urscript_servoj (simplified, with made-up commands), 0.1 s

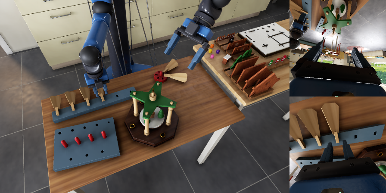R joints 50 -3 97 0 -94 -24, 299 -476 807, 0 0 -100, 44 90 0, 33. L joints -35 57 39 38 -74 -63, 592 -310 1075, -6 -69 -72, 100 -9 0, 94. Torso joints 743. Base. Camera 836 -761 1512, -41 45 -79, 75 66 -1
right: servoj([0.8731, -0.0440, 1.6908, -0.0007, -1.6490, -0.4127])
right: rq_move(165)
left: servoj([-0.6161, 0.9926, 0.6861, 0.6690, -1.2996, -1.0978])
left: rq_move(0)
set_torso([0.743])
set_base([0.000, 0.000, 0.0000])

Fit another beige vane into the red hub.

right: servoj([0.8729, -0.0422, 1.6860, -0.0022, -1.6453, -0.4104])
left: servoj([-0.6163, 0.9937, 0.6838, 0.6691, -1.2986, -1.0984])
set_base([0.000, 0.000, 0.0004])
